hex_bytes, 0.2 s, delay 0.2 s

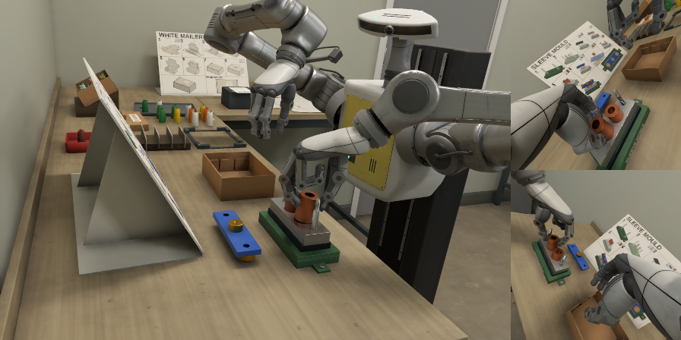R 54 235 877, 0 100 0, -63 0 -78, 42, tips 14 21 134, 26 80 135, 7 80 135, -11 43 71. L 113 294 671, -12 99 2, 98 12 -15, 26, tips 15 -27 134, 26 -70 135, 7 -69 135, -11 -47 60. Base. Camera 388, 3 35 94, 100 -8 0

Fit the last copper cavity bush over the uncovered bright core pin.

80080080080080080098080080080080080080080080080080080080080080C80A7C28107FCE497F27F97FE800800800800800800800800800800800800
